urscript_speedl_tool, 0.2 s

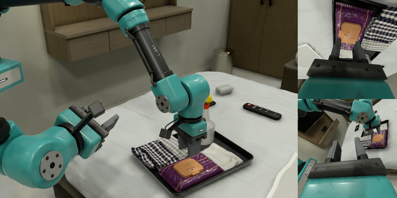R -107 334 607, 50 0 86, 75 50 -44, 40. L 110 548 785, 1 100 0, -52 1 85, 34. Camera 1170, -1 44 90, 100 2 0

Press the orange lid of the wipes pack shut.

speedl(in_tool([0.000, 0.000, 0.000, 0.00, 0.00, 0.00]), a=5) # right
rq_move(147) # right
speedl(in_tool([0.083, 0.064, -0.166, 0.00, -0.01, -0.01]), a=5) # left
rq_move(113) # left
